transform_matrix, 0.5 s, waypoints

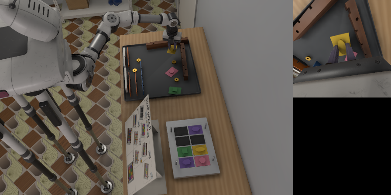R 801 321 106, 2 1 -100, 88 -47 1, 23. Base. Camera 445 -861 1336, 7 56 -82, 97 -23 -7
matrix: 0.471 0.882 0.016 0.801 0.882 -0.471 0.005 0.321 0.013 0.012 -1.000 0.106; gripper: 0.023
base: 0.000 0.000 0.000

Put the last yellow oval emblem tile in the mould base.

matrix: 0.754 0.656 0.012 0.767 0.656 -0.754 0.006 0.139 0.013 0.003 -1.000 0.114; gripper: 0.016
